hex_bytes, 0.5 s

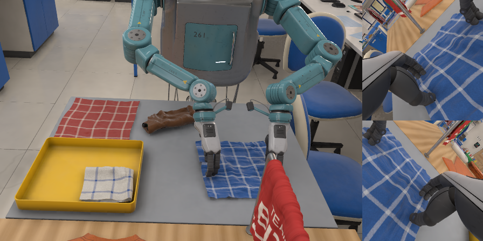R 117 670 752, 0 100 0, 13 0 -99, 45, tips 15 16 124, 21 76 125, 4 76 125. L 300 670 759, 0 100 -1, 4 1 100, 45, tips 15 -16 124, 21 -76 125, 4 -76 125. Base. Camera 685, 3 56 83, 100 -5 0

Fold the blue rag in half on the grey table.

8038527FF800800800ADF7FE81E8018007948018017A37FF8027AE7FF800800800AF57F67D38017FF86C80180186F7FF800800800
